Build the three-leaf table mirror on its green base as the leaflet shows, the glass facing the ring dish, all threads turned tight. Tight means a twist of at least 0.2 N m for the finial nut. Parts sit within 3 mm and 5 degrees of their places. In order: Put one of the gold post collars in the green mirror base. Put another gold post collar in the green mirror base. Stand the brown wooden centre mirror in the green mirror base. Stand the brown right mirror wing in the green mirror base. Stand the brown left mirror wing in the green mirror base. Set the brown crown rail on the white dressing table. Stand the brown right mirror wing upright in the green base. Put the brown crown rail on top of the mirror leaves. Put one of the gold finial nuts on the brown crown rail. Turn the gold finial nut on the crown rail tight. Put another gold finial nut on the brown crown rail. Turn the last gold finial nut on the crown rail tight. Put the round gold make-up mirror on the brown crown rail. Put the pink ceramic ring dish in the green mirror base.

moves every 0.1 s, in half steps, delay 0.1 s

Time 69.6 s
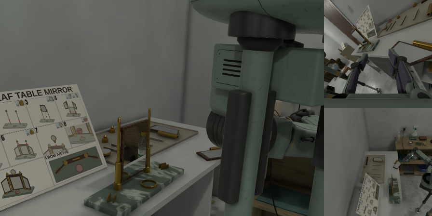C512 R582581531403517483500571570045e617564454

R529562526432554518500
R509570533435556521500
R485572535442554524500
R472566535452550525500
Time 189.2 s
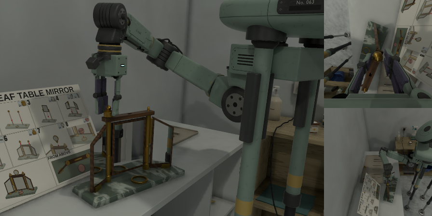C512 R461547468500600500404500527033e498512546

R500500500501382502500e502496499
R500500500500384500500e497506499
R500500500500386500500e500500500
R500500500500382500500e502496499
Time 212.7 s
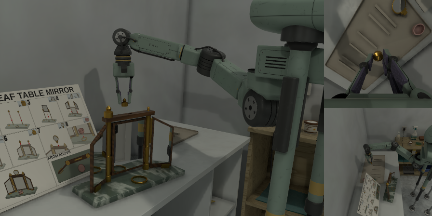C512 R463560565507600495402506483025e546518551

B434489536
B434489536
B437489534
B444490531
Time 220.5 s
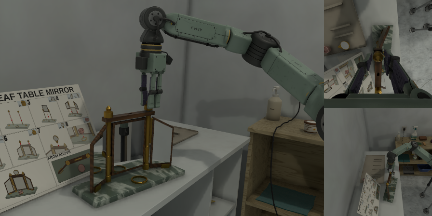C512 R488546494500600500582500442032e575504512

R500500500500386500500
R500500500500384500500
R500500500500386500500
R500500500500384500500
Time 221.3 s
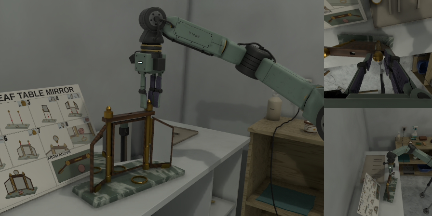C512 R488546494500600499552500586032e572513514

R500500500500384502500
R500500500500384500500
R500500500500384500500e502494500
R500500500500384500500
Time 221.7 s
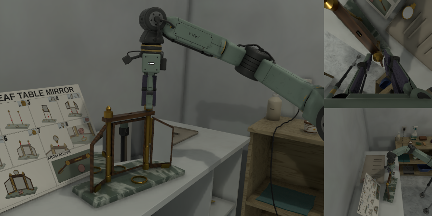C512 R488546494500600500471500596032e572513514

R500498500500384502500
R500502500500384500500e502498500
R500502500500384500500
R500498500500384500500
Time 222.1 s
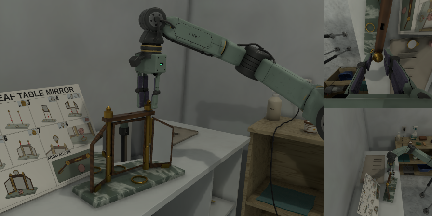C512 R488546494500600500410500544032e572513514

R500500500500384500500e502498500
R500502500500384500500e503488497
R500500500500384500500
R500500500500382500500e496506501
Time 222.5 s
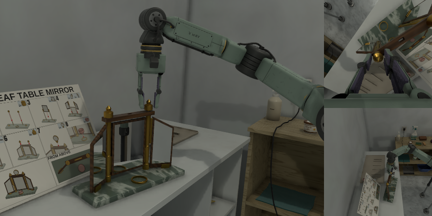C512 R488546494500600500407500464032e572513514

R500500500500384500500e504494499
R500500500500384500500
R500498500500392500483
R498500500500428500500
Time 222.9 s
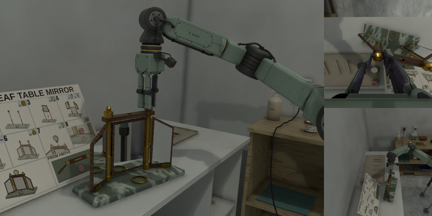C512 R488546494500600500462500407032e571514514

R500500500
hold
R502500500500500500500
hold
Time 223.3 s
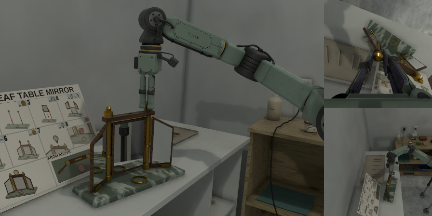C512 R488546494500600500474500403025e571514514

R502500500500508500500
R500500500500546500500
R500500500500590500500
R500500500500614500500
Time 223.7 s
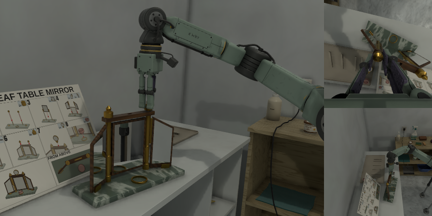C512 R488546494500600500446500416024e572513514

R500500498500618500500
R500500498500618500500
R500500498500618500500e513472493
R500500500500616500500
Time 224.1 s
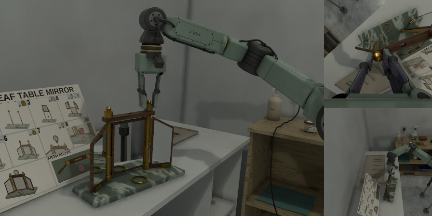C512 R488546494500600500401500484024e573508513

R500500500500618500500
R500500500500618500500
R500500500500616500500e505486495
R500500500500618500500e501494498
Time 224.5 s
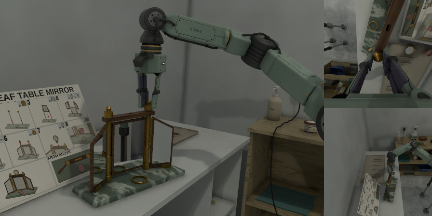C512 R488546494500600500422500562024e575503511

R500500500500618500500e502496500
R500500500500618500500e499504502
R500500500500620500500
R500500500500616500500e498504500
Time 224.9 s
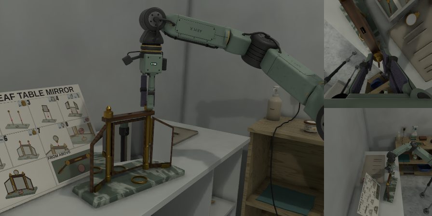C512 R488546494500600500495500600024e575503511

R500500500500616500500
R500500500500616500500e502498500
R500500500500618500500e500504502
R500500500500618500500
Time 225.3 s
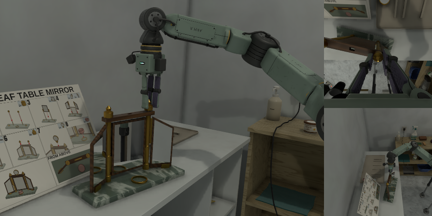C512 R488546494500600500571500570024e575503511

R500500500500616500500e500504502
R500500500500616500500
R500500500500616500500e500504502
R502500500500618500500e500504502
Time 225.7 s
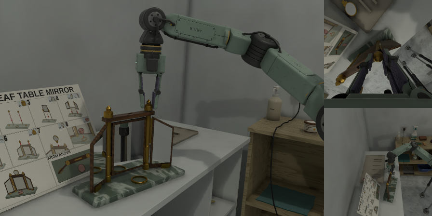C512 R488546494500600500600500495024e575503511

R502500500500616500500
R502500500500618500500
R502500500500610500500
R502500500500572500500
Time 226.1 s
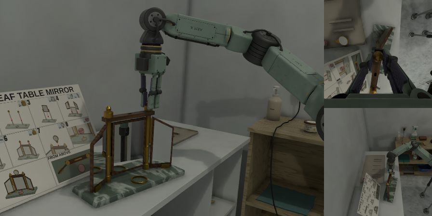C512 R488546494500600500564500423024e576500510

hold
hold
hold
R502500500500500500510
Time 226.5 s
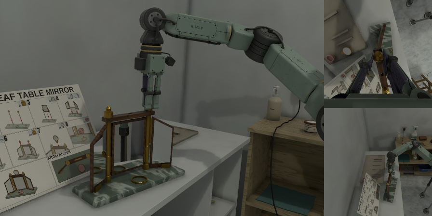C512 R488546494500600500555500416024e577499509

R502500500500500500508
hold
hold
R498500499500474498500
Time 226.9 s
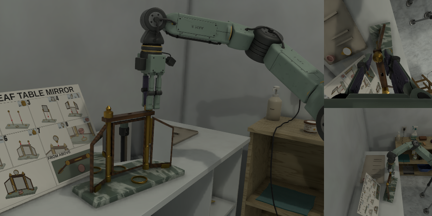C512 R489546494500600500554500416033e577499509

R498500499500430500500
R500500500500396500500
R502500501500384500500
R500500500500384500500e489534513
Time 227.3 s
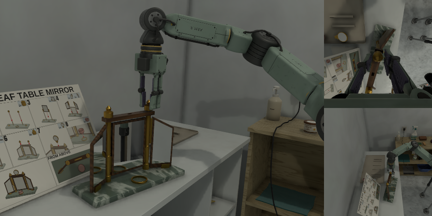C512 R488546494500600500593500464033e575503511

R500502500500384500500
R500502500500386500500
R500500500500384500500
R500500500500384500500
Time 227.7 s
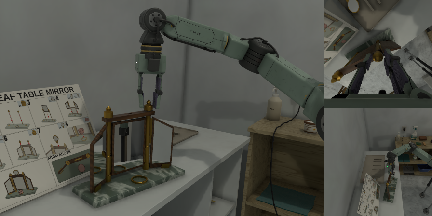C512 R488546494500600500589500545033e573509513

R500500500500384500500
R500500500500384500500
R500500498500384502500
R500500500500386502500e498500500
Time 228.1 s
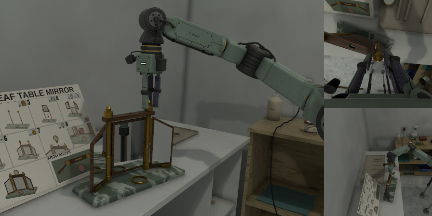C512 R488546494500600500526500597033e572513514

R500500500500386500500
R500500500500384500500
R500502500500382500500e500498500
R500500500500386500500e503488497
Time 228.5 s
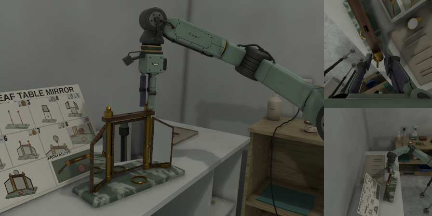C512 R488547494500600500446500584033e572514514

R500498500500384500500
R500500500500384500500e498504500
R498502500500384500500e504494499
R500500500500382500500
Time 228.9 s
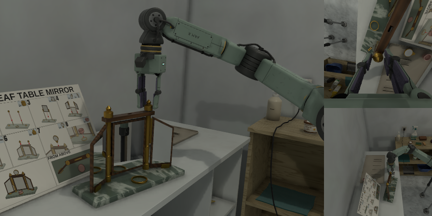C512 R488547494500600500401500517033e572513514

R500500500500384500500
R500500500500384500500e502496500
R500500500500384500500
R502498501500382502500
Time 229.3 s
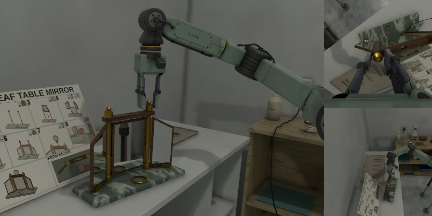C512 R488546494500600500421500439033e572513514

R500502500500384500500e502498500
R499502502500410500483e505484497
R500498500500452500500
hold
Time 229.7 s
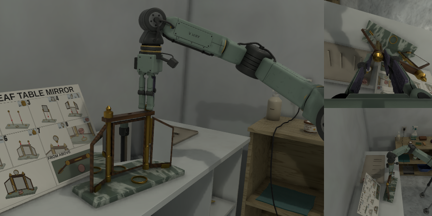C512 R488546494500600500472500404026e572512514

hold
hold
R500500500500500500500
R500500500500524500500
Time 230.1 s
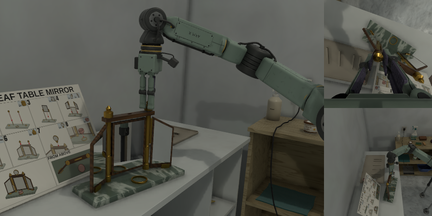C512 R488546494500600500472500404025e572512514

R500500500500570500500
R500500498500602500500
R500500500500616500500
R500500500500616500500
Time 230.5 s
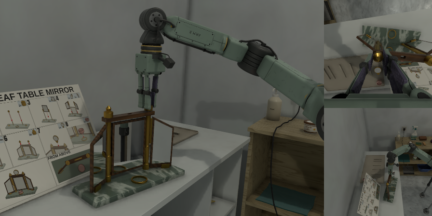C512 R488546494500600500422500438025e573509513

R500500500500618500500
R500500500500616500500
R500500500500618500500
R500500500500616500500e503490495
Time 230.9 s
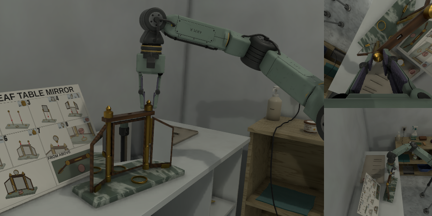C512 R488546494500600500402500518025e575504512

R500500500500616500500
R500500500500616500500e498504500
R500500500500616500500
R500500500500616500500e499504502
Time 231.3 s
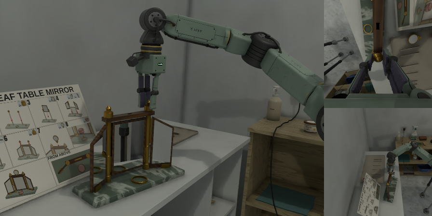C512 R488547494500600500447500585025e575503511

R500500500500616500500e499506502
R500500500500616500500
R500500500500618500500e500500500
R502500500500616500500
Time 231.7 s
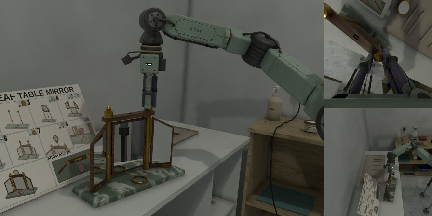C512 R488547494500600500527500596025e575503511

R502500500498616500500e500500502
R502500500498616500500e499506502
R502500500500616500500
R502500500500616500500e498502500
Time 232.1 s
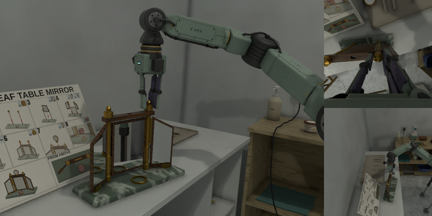C512 R488547494500600500590500544025e575503511

R502500500500618498500
R502500500500616498500e497508503
R502500500500618500500e499506502
R502500500500616500500
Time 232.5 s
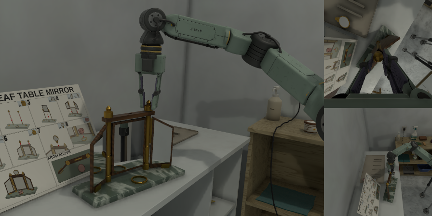C512 R488547494500600500593500462025e575504512

R502500500500616500500
R500500500500590498500
R500500498500548498500
hold
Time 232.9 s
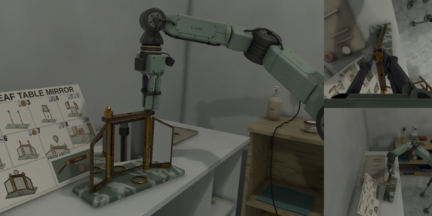C512 R488547494500600500553500415025e576500510

hold
hold
R502500500498500500510
R502500500498500500508
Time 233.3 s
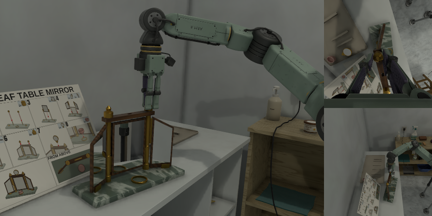C512 R488547494500600500553500415026e576500510

R500500500
hold
R500500500500474500500
R500500500500430500500
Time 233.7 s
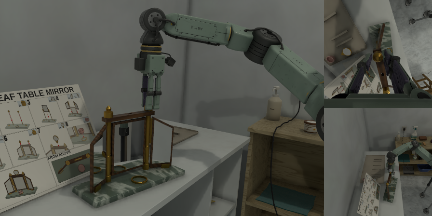C512 R488547494500600499558500418033e576500510

R500500500500396500500
R500500500500384500500
R500502500500384500500
R500500500500384502500
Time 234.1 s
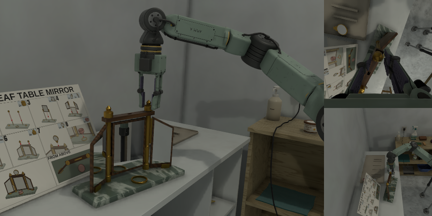C512 R488547494500600499599500483033e575505512

R500500500500384502500
R500500500500384500500e490530509
R500500500502382500500
R498502500500386500500
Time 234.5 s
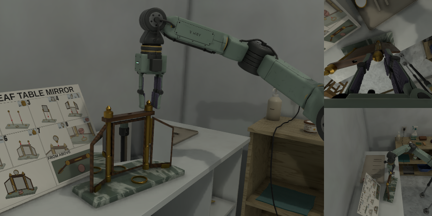C512 R488547494500600500579500562033e573511514

R500502500500384500500
R500500500500382500500e498504500
R500500500500380500500e502496500
R500498500500384500500
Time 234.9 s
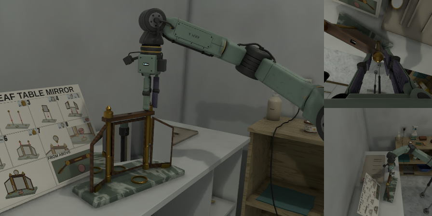C512 R488547494500600500506500600033e572512514

R500500500500384500500e498504500
R500502500500384500500e504496499
R500500500500382500500
R500500500500382500500
